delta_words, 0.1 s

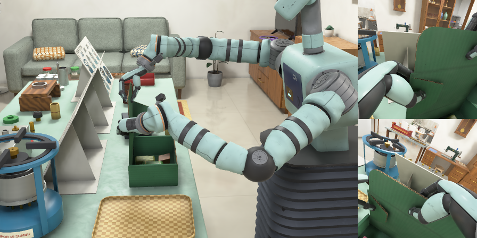R -161 432 1320, 2 93 -37, -100 -1 -7, 0, tips 13 34 103, 18 43 103, 2 43 104. L -156 505 1232, -6 62 78, 100 2 6, 2, tips 11 -31 102, 17 -45 104, 3 -46 103. Base. Camera 1468, 0 35 94, 100 0 0

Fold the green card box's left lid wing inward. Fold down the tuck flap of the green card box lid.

R left 1 down 8 near 1 tipaway 0t504526486i499487493m502492496 L right 3 down 2 away 3 tipnear 4 close 2t500500499i499499500m500499500 B500500500
